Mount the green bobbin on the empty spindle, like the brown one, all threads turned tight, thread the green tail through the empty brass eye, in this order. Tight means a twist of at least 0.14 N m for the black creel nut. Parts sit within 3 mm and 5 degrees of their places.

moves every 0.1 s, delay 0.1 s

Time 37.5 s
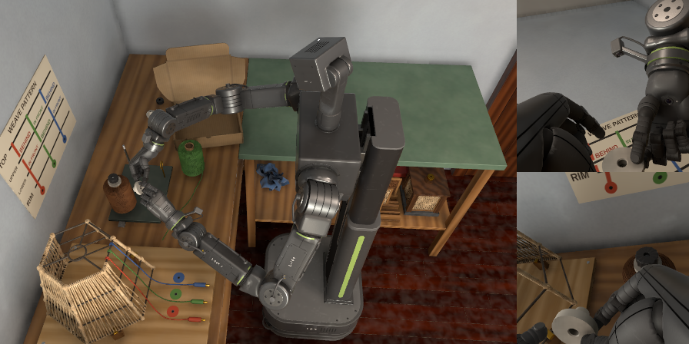C552 R408781459511560421410540518001t515527604i516542605m506538553r492536547l481535542e475769541 L413778450422521559519598491036t513494604i513428605m505463563r492466556l482467550e514810386

Ri499486493 L495501507499499502500t500494500i500505500
Lt500495500i500505500
Rt504512496 L499499502t500496500i500505500
Rt504513496i501487494 Lt500496500i500505500
Lt500496500i500505500
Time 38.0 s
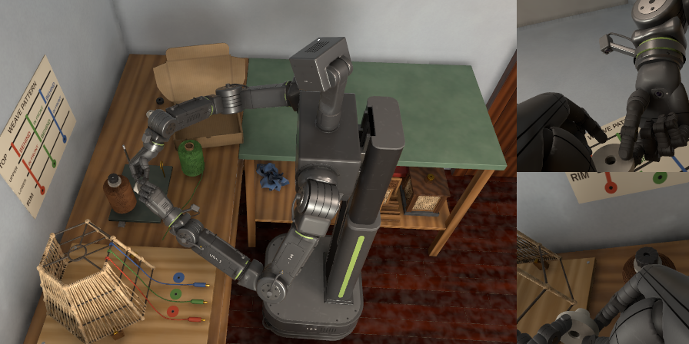C552 R408781459511560421410539518001t515526604i514542604m506538553r492536547l481535542e476769541 L411779453420519557516598490024t513486604i513436605m505463563r492466556l482467550e512811390

Lt500496500i500505500
Rt501513496i499486493 Lt500496500i500505500
Rt500508498i497490495 L501500501t500499500i499500500
Rt499504499i497495498 Lt500495499i500505499m500500499r500500499
Rt499505498i500496498m500499501r500500501l501500501 Lt500490498i501511497m500500497r500500497l500499498
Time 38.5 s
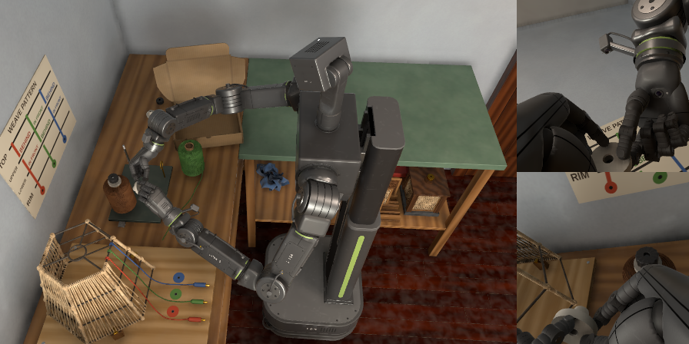C552 R408781458511560421410540518001t516526604i515542604m506538553r492536547l481535542e475769541 L410779453420519557516598490020t513484605i513439606m505463563r492466556l482467550e512811390

Rt499507498 Lt500486497i502514496l501500498
Lm500500497r500500497l501499498
Ri501494498 Lt501490498i501508499m500500497r500500498l501499498
Ri501493498 Li500504500r500500498l500500498
Ri501492497 Lt500501501i499498502m500500497r500500498l500500498
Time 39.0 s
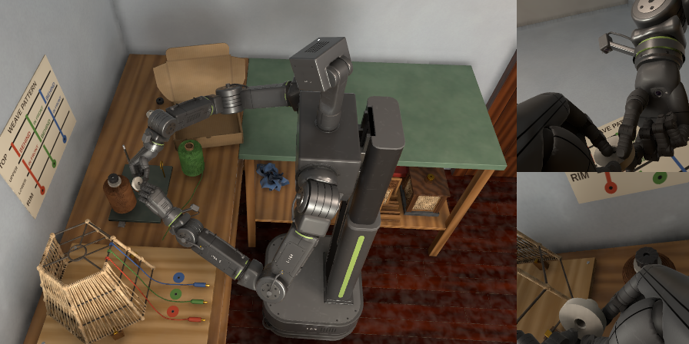C552 R408781459511560421410540518001t515527604i514543605m506537554r492536548l482535543e476769541 L411779453420519557516598490000t513470602i514454602m505463558r492466552l483466547e512811390

Rt499507499i502491497 Lt499501501i499498501r500499498
Rm500500499 Lt500500501m500500499
Rt499507498 Lt500498500i500501500r500499500
Lm500500501l500500501
Rt499509497i501489495r499500499 Lt500500501i500499501
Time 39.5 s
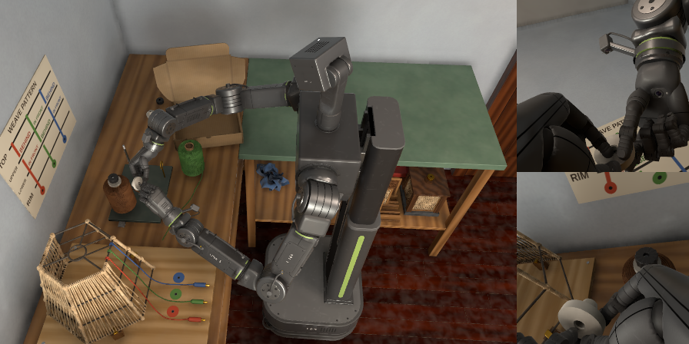C552 R408781459511560421410540518001t515527605i515543605m506537553r492536548l482535543e476769541 L411779453420519557516598490000t513470603i514454603m505463556r492465550l482466545e512811390

Rt499511496i501487494 L502499500t500510502i499489502m500500502r500500502l500500501
Rt499512496i502486493m500501500l500500499 L505498499t500521502i499477502l500501503
Rt499513496i501486493 L509497497t500524501i499474501m500500502l500501503
Rt500514496i501486493 L513495495i499480500m500500502r500500502l500501503
L516494493500501500500i500491499m500500504
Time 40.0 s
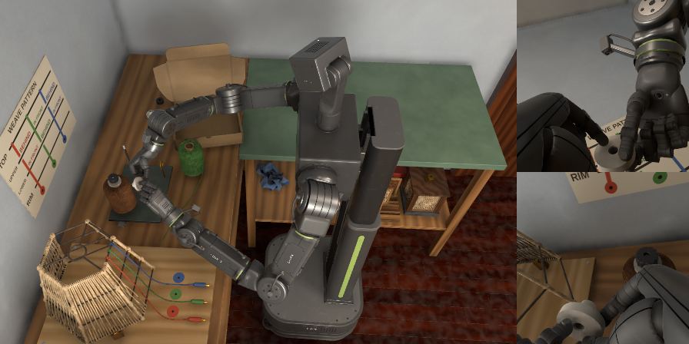C552 R408781458511560421410540518001t514526604i514542605m506538553r491536547l482535543e476769541 L412779452420519557516598490026t513487605i513433606m505463558r492465552l482467548e513811390

L515493491498502500500i500498500r500500502
L510492490496505499500i500501500
L502491490493508498500r500500501
L492490492490511497500
L486489493487513496500r500501501
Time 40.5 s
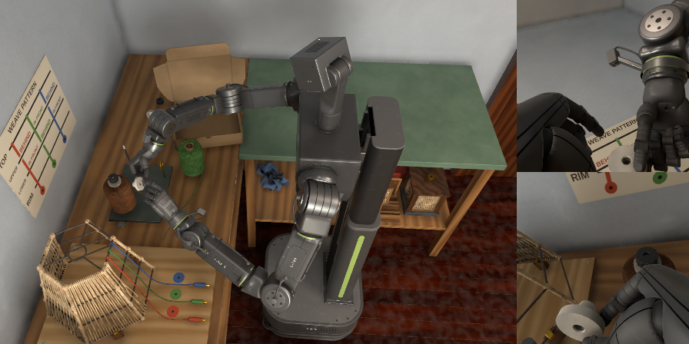C552 R408781459511560421410539518001t513526604i515542605m506538553r491536547l482535543e476769541 L416776449424523560516597484039t513496605i512425605m505463562r492465554l482468550e512804377

L483489495485514495500
L485489495483514494500
L488490496482514493500
L492490497481514492500
L495490500480513492500
